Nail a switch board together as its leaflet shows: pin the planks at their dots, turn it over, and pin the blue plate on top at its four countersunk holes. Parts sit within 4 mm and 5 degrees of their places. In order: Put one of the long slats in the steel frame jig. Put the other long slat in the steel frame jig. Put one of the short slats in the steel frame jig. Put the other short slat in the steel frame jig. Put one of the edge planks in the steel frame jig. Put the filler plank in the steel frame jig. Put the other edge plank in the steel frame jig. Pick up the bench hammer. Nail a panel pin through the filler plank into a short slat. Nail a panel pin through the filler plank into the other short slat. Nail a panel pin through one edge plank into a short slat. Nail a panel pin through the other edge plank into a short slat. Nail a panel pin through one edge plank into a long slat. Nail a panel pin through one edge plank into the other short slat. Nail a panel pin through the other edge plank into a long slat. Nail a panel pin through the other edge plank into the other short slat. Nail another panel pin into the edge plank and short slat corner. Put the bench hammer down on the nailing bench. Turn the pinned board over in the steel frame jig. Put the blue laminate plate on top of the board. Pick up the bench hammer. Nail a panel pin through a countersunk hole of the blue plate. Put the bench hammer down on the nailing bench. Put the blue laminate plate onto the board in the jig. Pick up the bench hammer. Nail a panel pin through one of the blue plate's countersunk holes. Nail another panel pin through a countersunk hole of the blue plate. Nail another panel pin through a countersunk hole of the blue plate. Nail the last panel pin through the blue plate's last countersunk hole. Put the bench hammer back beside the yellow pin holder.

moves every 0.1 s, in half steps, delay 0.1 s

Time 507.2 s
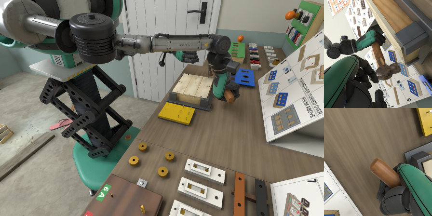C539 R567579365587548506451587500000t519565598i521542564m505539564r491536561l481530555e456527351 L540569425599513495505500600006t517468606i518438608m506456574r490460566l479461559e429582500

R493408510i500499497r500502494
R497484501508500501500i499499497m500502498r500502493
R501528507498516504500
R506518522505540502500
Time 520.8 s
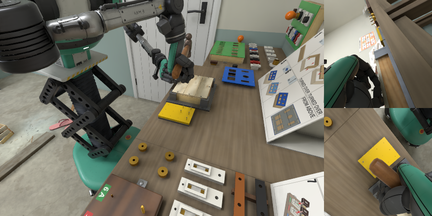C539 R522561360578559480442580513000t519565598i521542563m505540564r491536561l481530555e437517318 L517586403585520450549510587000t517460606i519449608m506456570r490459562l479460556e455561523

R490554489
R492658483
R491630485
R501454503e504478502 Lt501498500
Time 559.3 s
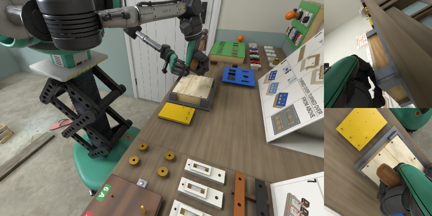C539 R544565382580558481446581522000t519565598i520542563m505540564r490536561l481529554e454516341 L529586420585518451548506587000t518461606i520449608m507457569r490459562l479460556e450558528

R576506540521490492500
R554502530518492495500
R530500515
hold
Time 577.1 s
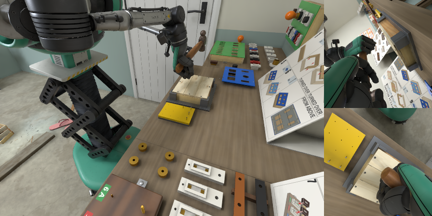C539 R526571384574557465455581538000t519564598i521542563m506540564r489536561l481529554e449515333 L533569444587512453548499588005t517467606i518438608m507457574r490459566l479461560e439544539

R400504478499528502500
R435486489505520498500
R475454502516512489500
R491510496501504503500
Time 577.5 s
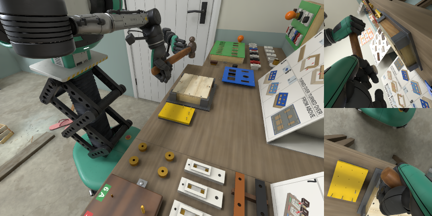C539 R505572379565557450461582543000t519564598i521542563m506540564r489536561l481529554e444515325 L533569444587512453548499588005t517467606i518438608m507457574r490459566l479461560e439545539

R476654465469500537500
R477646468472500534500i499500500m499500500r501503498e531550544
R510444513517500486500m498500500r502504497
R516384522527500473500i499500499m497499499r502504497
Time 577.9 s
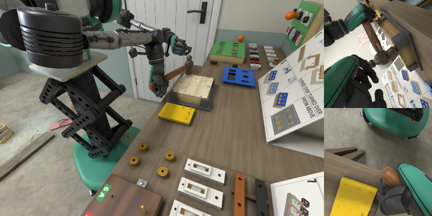C539 R502589375556559442451580534000t519565598i521542564m506541564r490535561l481528553e447521330 L533569444587513453547499588005t517467606i518438608m507457574r490459566l479461560e439545539

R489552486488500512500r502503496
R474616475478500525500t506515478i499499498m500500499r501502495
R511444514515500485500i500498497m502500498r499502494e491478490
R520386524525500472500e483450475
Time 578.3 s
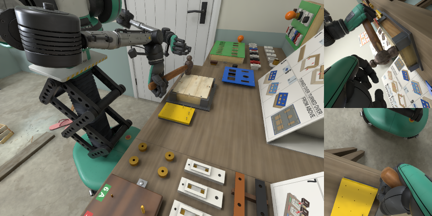C539 R501589375557559443451580535000t519565598i520542564m504540564r492537562l482528553e446522329 L532569444587512453547499588005t517467606i518438608m507457574r490459566l479461560e439545539

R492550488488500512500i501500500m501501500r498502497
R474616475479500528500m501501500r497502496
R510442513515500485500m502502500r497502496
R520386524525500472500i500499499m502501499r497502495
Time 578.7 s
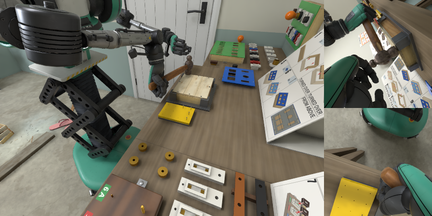C539 R501589375556560443451580535000t519565598i521542564m505540565r490536561l482528553e447521330 L532569444587512453548499588005t517467606i518438608m507457574r490459566l479461560e439545539

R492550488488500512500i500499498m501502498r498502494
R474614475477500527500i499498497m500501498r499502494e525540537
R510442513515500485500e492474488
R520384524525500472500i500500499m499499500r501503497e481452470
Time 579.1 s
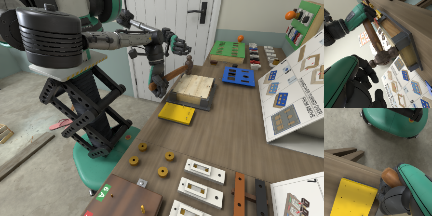C539 R501590375556560443451580534000t519565598i521542564m506541564r489536561l481528553e447522330 L532569444587512453548499588005t517467606i518438608m507457574r490459566l479461560e439545539

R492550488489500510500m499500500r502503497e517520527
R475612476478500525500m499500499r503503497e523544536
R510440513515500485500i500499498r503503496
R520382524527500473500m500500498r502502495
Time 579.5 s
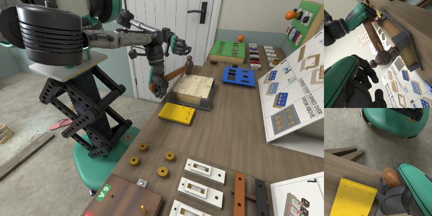C539 R501590375556559442451580534000t519565598i521543564m505540565r491536562l482528553e447521330 L532569444587512453548499588005t517467606i518438608m507457574r490459566l479461560e439545539

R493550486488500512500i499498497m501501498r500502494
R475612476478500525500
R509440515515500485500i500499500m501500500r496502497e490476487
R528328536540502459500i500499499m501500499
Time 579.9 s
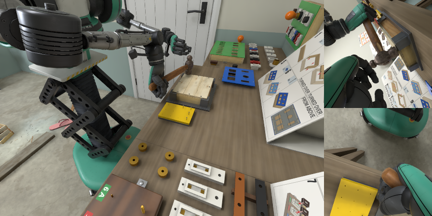C539 R501590375556559443451580534000t519565598i520542564m505540564r492536561l483528553e447522330 L532569444587512453547499588005t517467606i518438608m507457574r490459566l479461560e439545539

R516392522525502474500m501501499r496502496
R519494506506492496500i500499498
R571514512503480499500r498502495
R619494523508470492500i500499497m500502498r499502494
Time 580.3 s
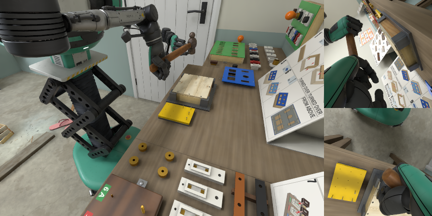C539 R506571380566558452462581545000t519565598i521542564m506540564r489536561l481529554e443514325 L532568444587512453548499588005t517467606i518438608m507457574r490459566l479461560e439544539

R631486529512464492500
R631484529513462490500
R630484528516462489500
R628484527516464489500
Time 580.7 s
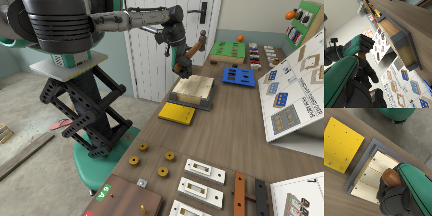C539 R531570385576557469454581537000t519564598i521542563m505540564r489536561l481529554e451516335 L533569444587513453548499588005t517467606i518438608m507457574r490459566l479461560e439544539

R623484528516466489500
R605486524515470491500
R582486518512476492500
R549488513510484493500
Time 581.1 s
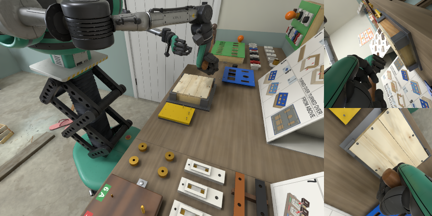C539 R556569391583555490450581531000t519564598i521542563m505540564r489536561l481529554e457519351 L533569444587513453548499588005t517467606i518438608m507457574r490459566l479461560e439544539

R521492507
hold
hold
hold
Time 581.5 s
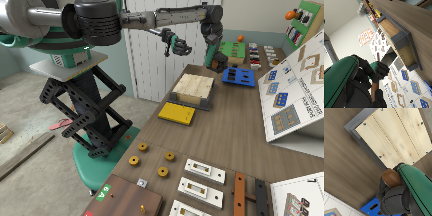C539 R562568392585553496450582528000t519564598i521542563m505540564r489536561l481529554e459519359 L533569444587513453548499588005t517467606i518438608m507457574r490459566l479461560e439544539

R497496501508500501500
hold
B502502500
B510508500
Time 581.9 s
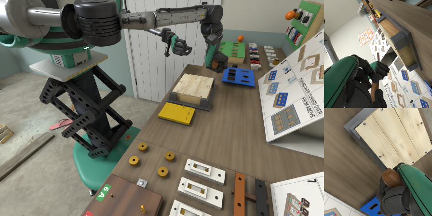C539 R562568393584553497450581529000t519564598i521542563m505540564r489536561l481529554e459519358 L533569444587513453548499588005t517467606i518438608m507457574r490459566l479461560e439544539

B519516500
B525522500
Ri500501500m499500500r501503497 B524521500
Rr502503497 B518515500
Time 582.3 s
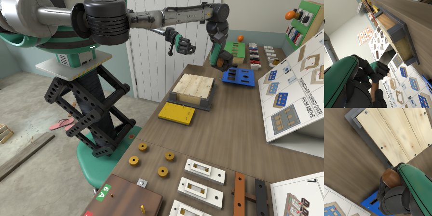C539 R570568395585553497450582529000t519565598i521542563m505540564r489536561l481529554e467519361 L541569446587512453547499588005t517467606i518438608m507457574r490459566l479461560e447544542

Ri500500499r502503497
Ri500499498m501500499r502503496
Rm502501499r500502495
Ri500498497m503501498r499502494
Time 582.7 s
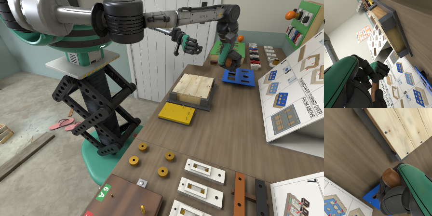C539 R576568397584554497449581529000t519565598i521542564m505540564r492536561l482529554e472519363 L547569448587513453548500588005t517467606i518438608m507457574r490459566l479461560e453544543

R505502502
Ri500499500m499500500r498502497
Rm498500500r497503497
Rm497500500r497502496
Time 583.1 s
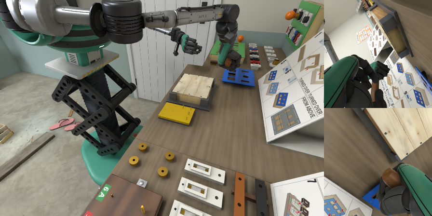C539 R576568397584554497449581529000t519565598i521542563m506540564r491536561l482529554e473519363 L547569448587513453548500588005t517467606i518438608m507457574r490459566l479461560e453544543

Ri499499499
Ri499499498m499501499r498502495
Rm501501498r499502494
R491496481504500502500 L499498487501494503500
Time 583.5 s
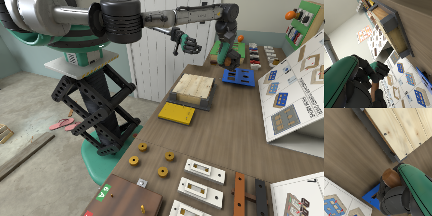C539 R576568397585553497450581529000t519565598i520542564m504540564r489536561l481529554e472519363 L546569448587512453548499588005t517467606i518438608m507457574r490459566l479461560e453544543

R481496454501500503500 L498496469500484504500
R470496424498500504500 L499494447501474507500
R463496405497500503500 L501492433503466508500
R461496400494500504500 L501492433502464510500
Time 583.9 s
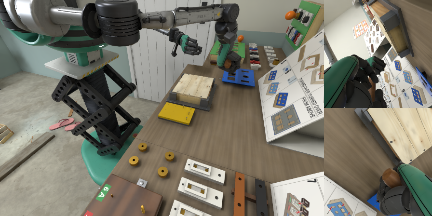C539 R573568389584554495449582526000t519565598i520542563m504540564r490536561l481529554e471519355 L547569443591515462539501592005t517467606i518438608m507457574r490459566l479461560e457543543

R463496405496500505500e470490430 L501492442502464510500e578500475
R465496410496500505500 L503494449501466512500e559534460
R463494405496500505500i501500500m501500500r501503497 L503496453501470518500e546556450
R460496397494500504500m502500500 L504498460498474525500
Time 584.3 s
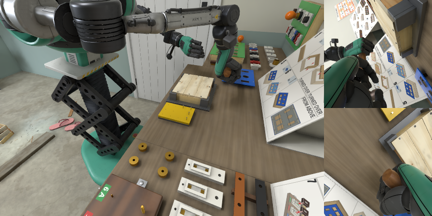C539 R566567369583555491447583519000t519565598i520542563m504540564r490536561l481529554e464517340 L548568432596522486514501599005t517467606i518438608m507457574r490459566l479461560e471543539

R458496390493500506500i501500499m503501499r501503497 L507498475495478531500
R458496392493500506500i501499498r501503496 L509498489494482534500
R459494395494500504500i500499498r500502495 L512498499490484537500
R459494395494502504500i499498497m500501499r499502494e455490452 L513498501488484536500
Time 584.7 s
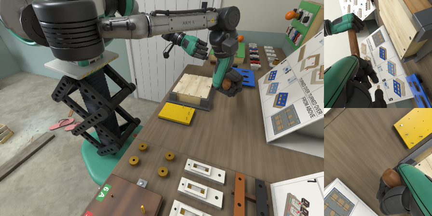C539 R557567347581556486445583511000t519565598i521542564m507540564r491536561l482529554e456517327 L550568427591541501497504600005t517467606i518438608m507457574r490459566l479461560e478551530

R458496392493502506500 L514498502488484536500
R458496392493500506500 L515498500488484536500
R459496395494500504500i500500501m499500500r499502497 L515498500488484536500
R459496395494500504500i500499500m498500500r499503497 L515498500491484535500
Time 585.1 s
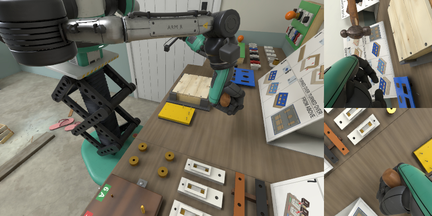C539 R549567326580557480442582504000t519565598i521542563m506540564r491536561l482529554e446515318 L552569427577563506484510598005t517467606i518438608m507457574r490459566l479461560e483551526

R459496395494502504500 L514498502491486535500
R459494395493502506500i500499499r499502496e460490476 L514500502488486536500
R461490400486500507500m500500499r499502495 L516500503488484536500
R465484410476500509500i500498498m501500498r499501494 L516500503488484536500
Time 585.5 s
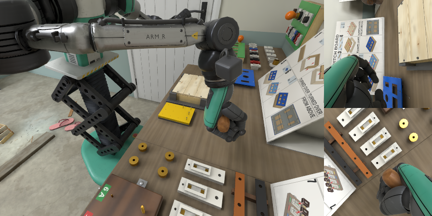C539 R541567304578557475440580497000t519565598i521542564m504540564r490536561l481529555e437515312 L555570427558581508471511595005t517467606i518438608m507457574r490459566l479461560e488552521

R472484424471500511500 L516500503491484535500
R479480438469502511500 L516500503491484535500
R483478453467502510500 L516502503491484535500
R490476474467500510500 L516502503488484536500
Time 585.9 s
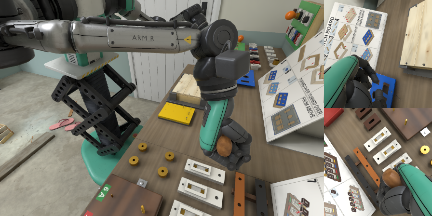C539 R535564287575555463435573479000t519565598i521542563m505540564r490536561l481529554e434513311 L557571428535593508458508590005t517467606i518438608m507457574r490459566l479461560e492553516

R502470505467498510500 L518502504488484536500
R513468534467496510500 L518502504490490533500
R519466552467496510500 L522506505492504527500
R521464557467494510500i500501500m501501500r500503498e544484528 L521508507496520518500
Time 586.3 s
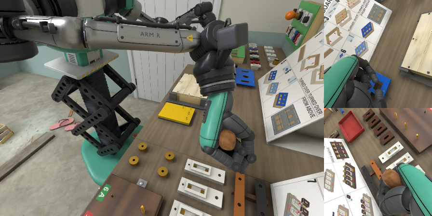C539 R535559285572548450431560460000t519565598i521542564m505540564r490535561l481529554e438511313 L560572428510599503448503585005t517467606i518438608m507457574r490459566l479461560e496553510

R521462562467494510500e545478533 L519508506499532506500
R520460563466492507500i500500499 L515506505499538497500
R519460565466492507500i500499498m501501499r500503496 L514506504498540495500
R518464569466492507500r500502495 L512508503500540496500
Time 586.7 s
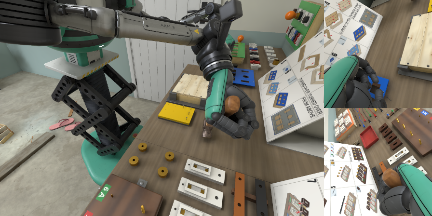C539 R539552297572538441430542442000t519565598i521542564m505540564r490536562l481529554e446507319 L564574429503600501465500594005t517467606i518438608m507457574r490459566l479461560e499552506

R517470571467492505500i499498497m501501498r500502494 L514506504501540494500
R514476572467492505500 L515506505501540494500
R513480569469494506500 L515506505501540494500
R512484562473494506500i501500500m499500500r499502497 L514508504500540496500
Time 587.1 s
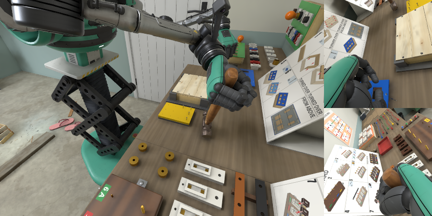C539 R543545310574524437433522430000t519565598i520542563m506540564r491536561l481529554e454506326 L567575429506600499493501600005t517467606i518438608m507457574r490459566l479461560e502550502

R508490547479496504500i501499500r499503497 L514508504500540496500
R503494532487496501500 L514508504501540494500
R502496516494498499500i500498499r499502496 L514512504501540494500
Rm500500499r499502495 L512526503502538496500
